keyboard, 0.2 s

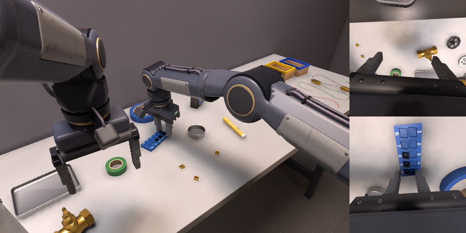R -52 516 666, 3 99 14, -83 -5 56, 33. L -138 335 308, 0 100 0, -88 0 -47, 110. Camera 540, -2 57 82, 100 3 0

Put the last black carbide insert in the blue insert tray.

R> r11
